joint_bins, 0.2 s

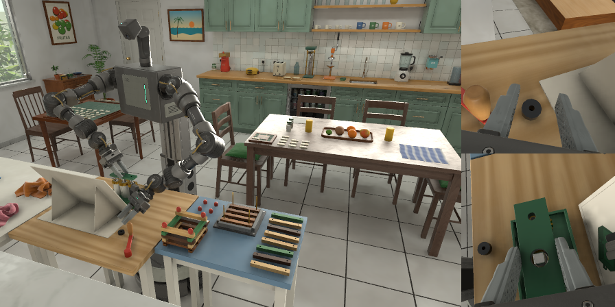R joints 80 5 -115 104 -30 -7 -107, 354 112 158, -18 58 -79, 95 30 0, 40. L joints 34 59 -90 103 23 -28 -115, 524 331 76, 80 -23 -56, -27 -96 0, 41. Torso joints 912. Base. Camera 1134 1396 880, -73 -56 -40, -61 79 -1

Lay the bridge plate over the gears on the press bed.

127 128 128 127 128 128 127 2 128 128 128 128 128 128 128 96 128 128 128 128
